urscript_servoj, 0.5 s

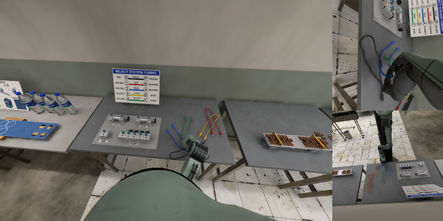R joints 50 -8 137 15 -96 -76, 357 -275 80, -2 -53 -85, 92 32 -22, 0, tips 23 45 128, 25 63 130, 8 54 76, -13 52 67. Torso joints 670. Base. Head -15 48. Camera 106 -20 799, 65 -17 -74, -26 -97 0
servoj([0.8682, -0.1363, 2.3865, 0.2662, -1.6680, -1.3236])
rq_move(255)
set_thumb([0.023, 0.045, 0.128])
set_index([0.025, 0.063, 0.130])
set_middle([0.008, 0.054, 0.076])
set_ring([-0.013, 0.052, 0.067])
set_torso([0.670])
set_base([0.000, 0.000, 0.0000])
set_head([-0.2581, 0.8361])

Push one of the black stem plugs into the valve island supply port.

servoj([0.4965, -0.0366, 2.4531, -0.2379, -1.7680, -1.4478])
set_thumb([0.026, 0.069, 0.113])
set_index([0.030, 0.041, 0.114])
set_base([0.000, 0.000, -0.0003])
